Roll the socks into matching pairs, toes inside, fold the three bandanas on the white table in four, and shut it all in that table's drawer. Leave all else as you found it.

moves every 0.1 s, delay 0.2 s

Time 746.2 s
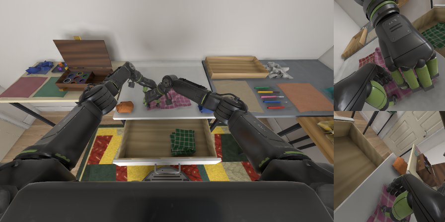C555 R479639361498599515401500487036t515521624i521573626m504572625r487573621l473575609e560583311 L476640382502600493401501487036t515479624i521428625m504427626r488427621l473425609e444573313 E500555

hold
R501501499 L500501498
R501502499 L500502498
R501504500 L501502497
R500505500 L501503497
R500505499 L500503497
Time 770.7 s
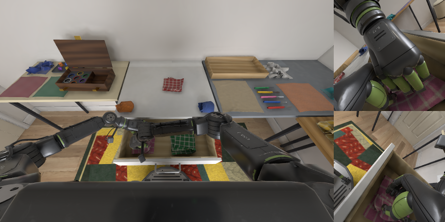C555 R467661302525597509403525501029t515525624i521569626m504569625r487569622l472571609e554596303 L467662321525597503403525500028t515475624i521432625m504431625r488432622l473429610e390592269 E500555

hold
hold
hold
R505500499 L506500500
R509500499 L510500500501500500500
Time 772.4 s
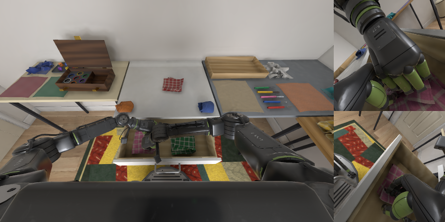C555 R483662301524597509403524501029t515525624i521569626m504569625r487569622l472571609e568596303 L483662322524597504403524500028t515475624i521432625m504431625r488432622l473429610e396596275 E500555

R515497499 L515496499
R514494499 L514494499
R513490499e513489503 L513491499
R512487499 L512487500
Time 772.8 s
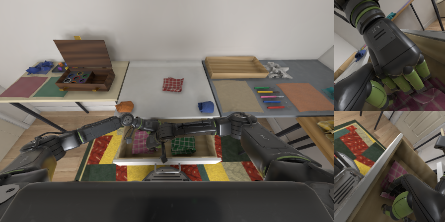C555 R489661302524597509403524501029t515525624i521569626m504569625r487569622l472571609e575595302 L489661321524597504403524500028t515475624i521432625m504431625r488432622l473429610e399597278 E500555

R511483499 L511482500
R510479499500500500500 L509479499
R506475500 L507475499
R504475499 L505475499
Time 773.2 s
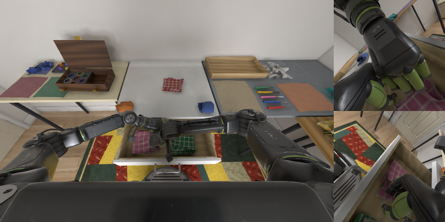C555 R494654302524597509403524501029t515525624i521569626m504569625r487569622l472571609e580591303 L494655322524597504403524500028t515475624i521432625m504431625r488432622l473429610e400596280 E500555

R502484499 L502484499
hold
hold
hold
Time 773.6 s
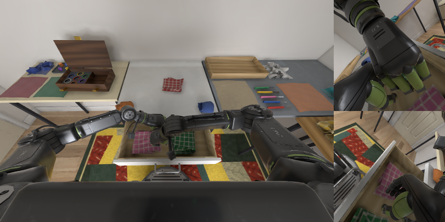C555 R495646302524597509403524501029t515525624i521569626m504569625r487569622l472571609e582587305 L495646321524597504403524500028t515475624i521432625m504431625r488432622l473429610e398592282 E500555

hold
R494502499501500503500t500506500i500493500m500495500r500495500l500495500 L494501500500500503500t500495500i500505500m500504500r500505500l500505500
R488502499501499507500 L488501500500500506500
R484503499501499509500i500493500m500495500r500495500l500495500 L483501501500499509500t500495500i500505500m500504500r500505500l500505500
R482504499501499510500i500498499r500496500l500496500 L481503501500499510500t500496500i500504500m500505500r500504500l500504500e493486505
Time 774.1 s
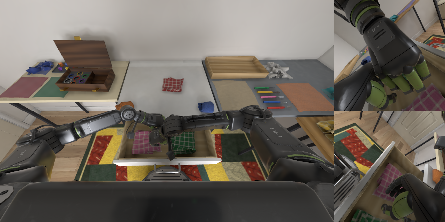C555 R493646302521597510402521501024t515527624i521565626m504566625r487566622l472568609e582587305 L493646322521598504402521500024t515473624i521434626m504433625r488434622l472432610e398592282 E500555

R479505500501499511500t500505499i500496499 L480504500500500511500t500496500
R477507500501499512500t500503500i500499500m500497500 L477506500499500512500t500497499i500503499m500501500
R475509499502498513500t501505498i500497499m500499499 L475508500499499513500t500499500i500501500m500502500
R474510499502498514500t500499500i500501500m500499500 L474509500500499513500t500496499i500503499
